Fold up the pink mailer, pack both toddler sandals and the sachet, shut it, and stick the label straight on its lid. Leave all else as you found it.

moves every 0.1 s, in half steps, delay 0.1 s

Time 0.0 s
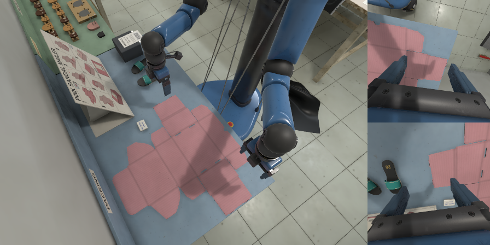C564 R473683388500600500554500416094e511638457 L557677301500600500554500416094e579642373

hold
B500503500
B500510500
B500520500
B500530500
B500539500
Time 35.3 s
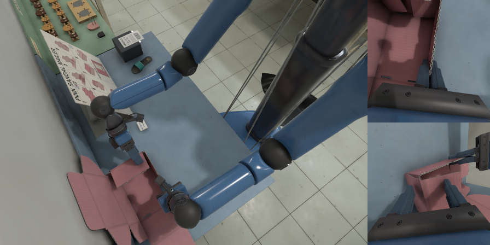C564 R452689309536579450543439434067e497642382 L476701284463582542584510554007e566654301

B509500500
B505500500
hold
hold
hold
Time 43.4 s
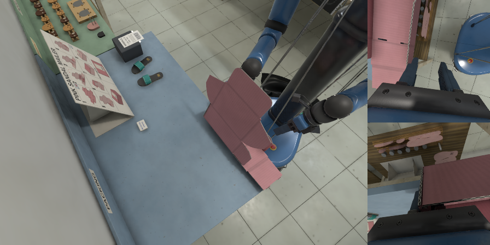C564 R537709372456585471555500416013e604669458 L595697340457590506579534552047e688662375

L500500500
L497522497498502500500
L492550492
L485562487
L480558486
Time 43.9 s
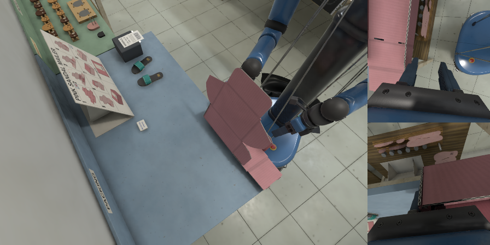C564 R537709372456585471555500416013e604669458 L593704339457590505579535551047e687662375

L464532475
L442498462
L436482471
L441482495
L453488519
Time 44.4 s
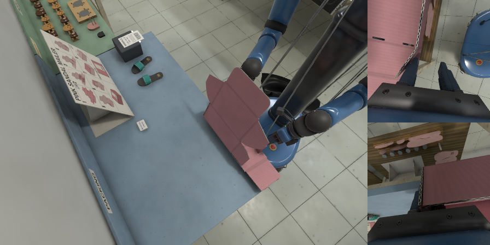C564 R537709372456585472552499415013e603669457 L579708333458590505579534551046e674667367

L460494534
L469498544500500502500
L474500547500500502462
L483500535
hold
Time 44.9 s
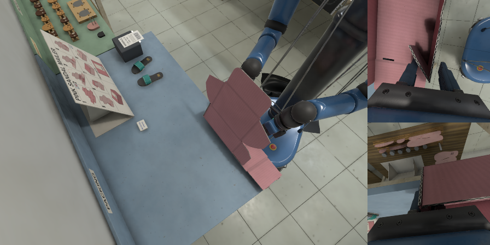C564 R537709373456585471555500416013e604669458 L572707343457590505579535551047e673668362

hold
hold
hold
L500502500500500500530
hold
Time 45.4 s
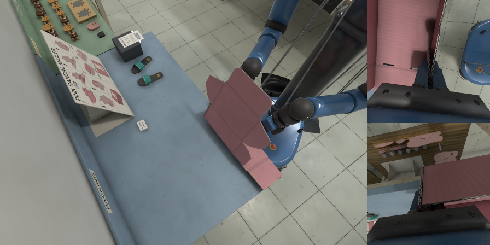C564 R538709373456585471555500416013e604669458 L572707343456590505578535551011e673668362

hold
L500500500
hold
hold
hold
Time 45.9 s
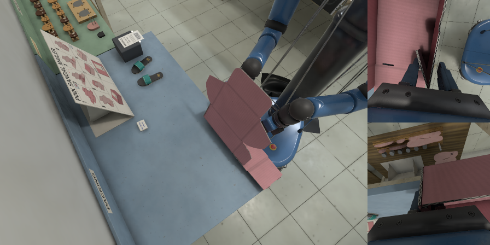C564 R538709373456585471555500416013e604669458 L572707343457590505579535551042e673668362

L506480501
L515452503
L523432503
L530426497500502500506
L524446478512506506500
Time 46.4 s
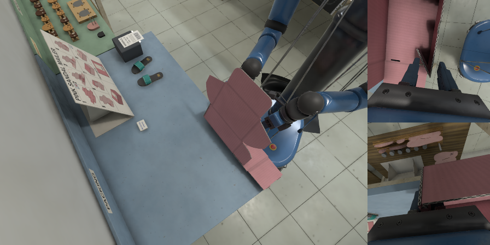C564 R538709372456585471555500416013e604669458 L576694343456590505579535551042e674668363

L511478457525510513500
L503496442533514519500
L493502434538516524500
L483502424543518527500
L471502418545518527500
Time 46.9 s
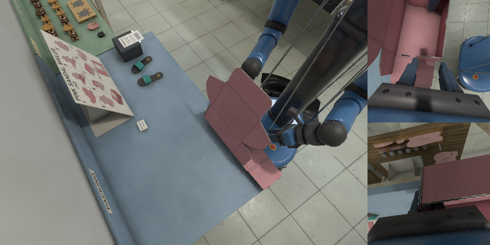C564 R538709373456585471555500416013e604669458 L576691328444573539579533551048e661669362

L459502417545518525500
L454502422540516524500
L455504428538514522500
L457506438533512519500
L458506452528510516500
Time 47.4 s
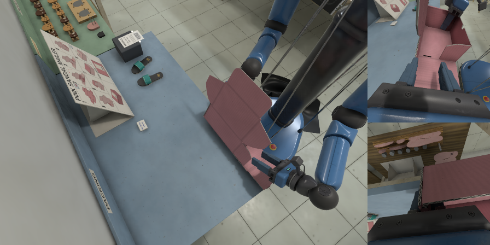C564 R538709372456585471555500416013e604669458 L564692307440539570580531551048e642666334

L461508462526508515500
L460510466522508514500
L452504470514506509500
L444496480507502503500
L444496515502500500500
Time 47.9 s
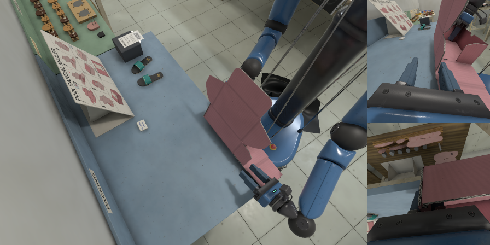C564 R538709372456585471555500416013e604669458 L551693299442520579580531551048e627654315

L452500552
L490510564
L529516557
L536518549
L519514549
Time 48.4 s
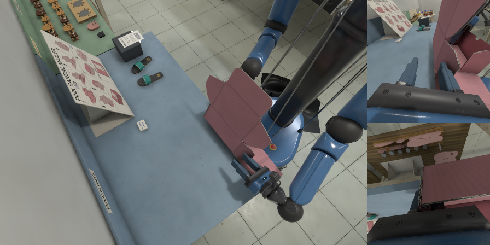C564 R538709373456585471556501417013e604669458 L550695313442520579580531552047e632661327

L497508550
L480502550
L471500545
L468500540500500500462
L477498524
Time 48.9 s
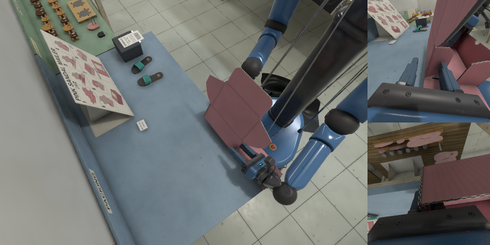C564 R538709373456585472554500416013e604669458 L546696325442520579580530552048e634664334

L492498508
L498500500
hold
hold
hold
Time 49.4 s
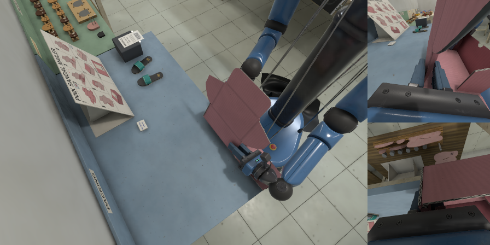C564 R537709372456585471555500416013e604669458 L545696326442520579580531552009e634664335

hold
L500500500502500500497
hold
L498500500500500500533
hold
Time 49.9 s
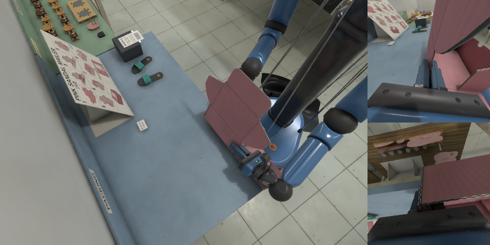C564 R537709372456585471555500417013e604669458 L545696326443520580581530550008e633664334

hold
hold
hold
hold
hold
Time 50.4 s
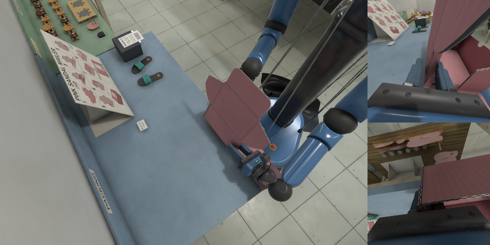C564 R537709372456585471554500416013e604669458 L545696326442520579580530551041e633664334

hold
L502500498
L513500485
L527500467500498500506
L536498453
L536496449
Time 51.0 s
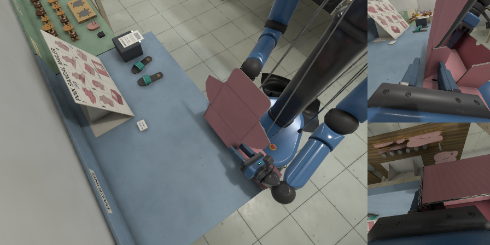C564 R537709372456585471554500416013e604669458 L549696321441520579580530552041e635664332

L523496464
hold
hold
hold
hold
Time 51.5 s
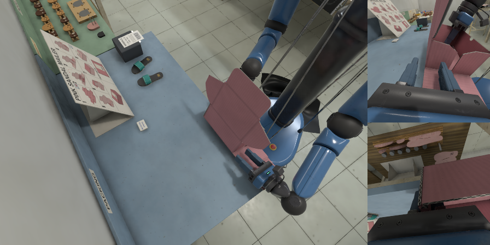C564 R537709372456585471555500416013e604669458 L553695315441520579580530552047e635663330

hold
L547508489469512519460
L594516479439520538460
L609518473426516545460
L606520470420512545460
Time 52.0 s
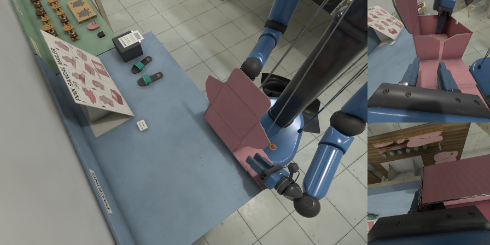C564 R537709372456585471555500416013e604669458 L568698311442535574573563527027e643666335

L597524466418516543473
L587528458417520541500
L577532450421524540500
L567534444427530541500
L562534439431536538500
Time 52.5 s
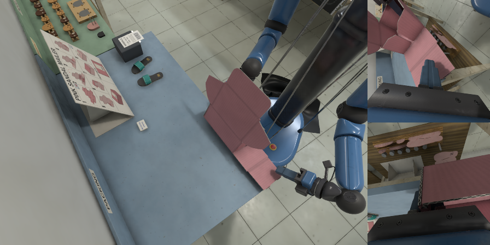C564 R538709372456585471555500416013e604669458 L591706298435555552538583459000e652669344

L554538441436538533500
L522554460459522519500
L489568486485506507500
L466548520
L461514546500498498514
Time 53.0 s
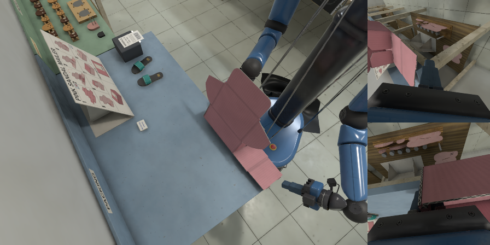C564 R538709372456585472555500416013e604669458 L593719293433559546515571431000e652668341

L479484542
L501462524500500498532
L513450513502504498500
L515444513502504498539
L508436527499502496500
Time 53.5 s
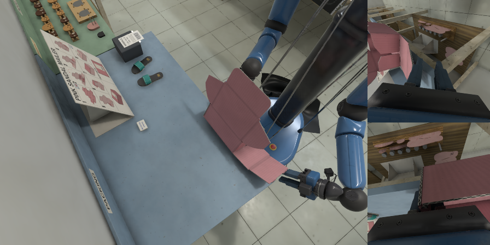C564 R537709373456585472554500416013e604669458 L594709299435560546516570430043e654669348

L496432546497500497523
L479432570498500498500
L465436590500502498500
L454454597503506497500
L452472589508508498500
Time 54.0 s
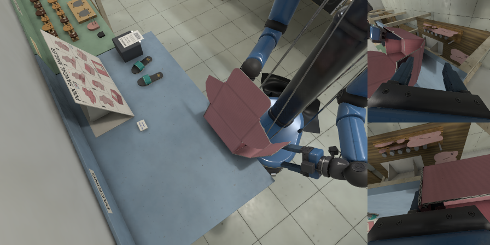C564 R537709373456585471555500416013e604669458 L588692318438563546517568429066e658670362

L448490579506506499500
L447504574
L450508567503504497500
L455508555500506492500
L469508534484498483500
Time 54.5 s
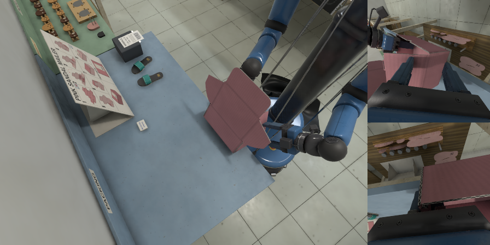C564 R538709373456585471555499416013e604669458 L574692339444566550517568429066e663669364

L483510516468488476500
L490512509461484474500
L491514504457482473500
L490516502456482471500
L490518500458484469495
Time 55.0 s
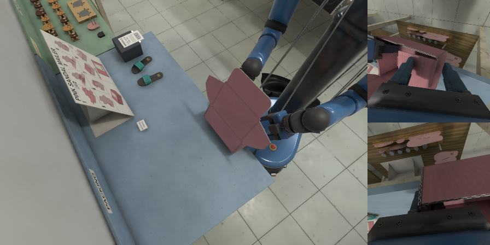C564 R538709372456585471555500416013e604669458 L572695340457589516540534415066e666669362

L490526494461484466500
L491532490468486466484
L493538487483490471500
L492542483497494476478
L492546483504498481500
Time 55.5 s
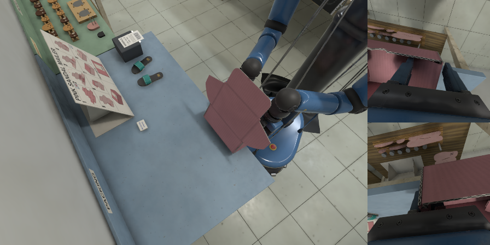C564 R538709372456585471555500416013e604669458 L570704338483598491554501416067e655670357

L493542485507500484469
L502524483501498487500
L510506479494496491500
L517498476488496492500
L522498470488494492500
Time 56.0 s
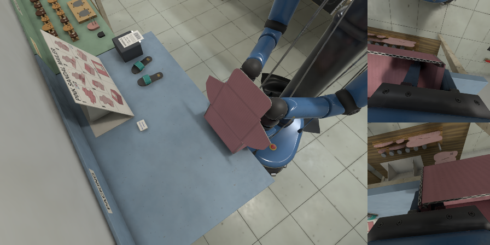C564 R538709372456585471555500416013e603669457 L570709334493599490555495416038e650669356

L528500463
L528502461
L520510469
L508516480498498498507
L502526483500500500500
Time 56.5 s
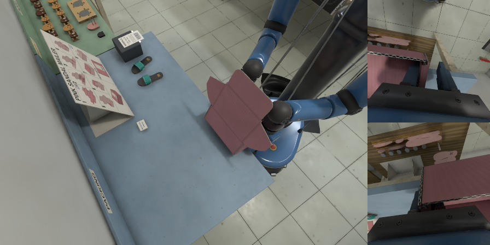C564 R538709371455585471554500416013e603669457 L573709329494599489555494417039e652669356

L498536484502500500500
L498538482502498500500
L500534482500498498500
L505534485
hold
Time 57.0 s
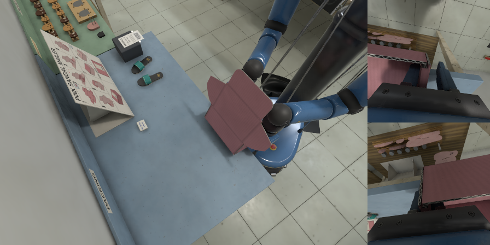C564 R539709371455585472554500416013e603669457 L571712329489599489554496416037e652669356

L507532486
hold
hold
L501506512509498494500
L495480534512500497510
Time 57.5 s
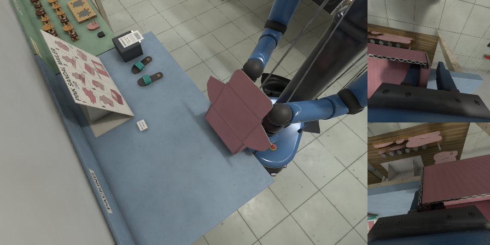C564 R538709372456585472555500416013e603669457 L571712330490599490555497416036e652670356

R491498504500500500500 L494452530505502505503
R492496500503502495500 L497432515496502511506
R479488490508502488500 L487416495491500514500
R462484478511500483500 L462402476487500517496
R440486462514500478500 L429404457487500517500
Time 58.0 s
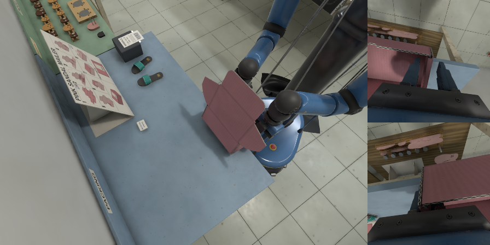C564 R533707370463590476554500416013e599670449 L567692332479597486554500416043e649669356

R423492452515500476500 L404416440489500515510
R416500445514500478500 L394442432
R415506443512500481500 L403466426497504503500
R427510451508500488500 L457494419494524501500
R444510461503500493500 L515520414492546502500
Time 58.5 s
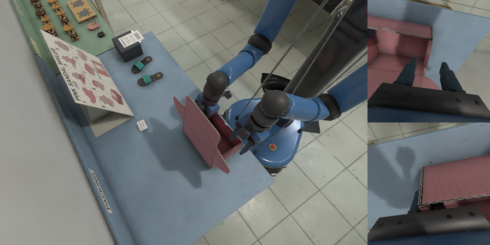C564 R511708356481597488554500416013e575663423 L544679313471594483547498412053e626664346

R473506480 L546532414488556503500
R493506495500500502523 L550532411485556505500
R500506500498500502500 L545532410481554506500
L539530417481548506500
L523520450487530505500
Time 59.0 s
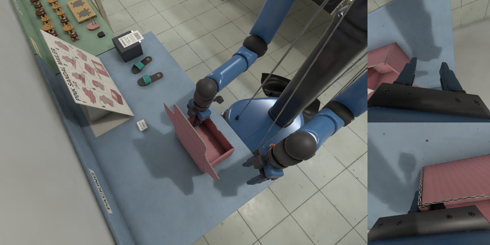C564 R508709354483598488555500416018e571661419 L556688287458590488497485401053e637666342

R500500500
R502470502 L500500500
R502436502
R505418503499500504500
R509418502497500507500
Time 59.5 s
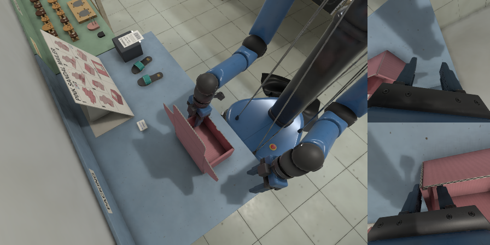C564 R508697354481597487555500416036e571661419 L556688287458590487495484401053e638666341

R511420504495502507500
R505424511497506505521
R466454540498532502500 L500500500
R424486573500562498500
R405502589499576496500
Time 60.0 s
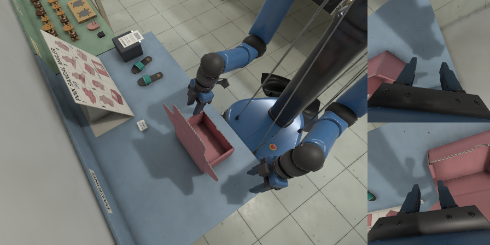C564 R502682363475596491533500405054e568660419 L556688286458590487495484401053e638666341

R404504592499578496500
R406502591499576496500
R410500590500576498500
R411504588500576498500
R411512586500576498500
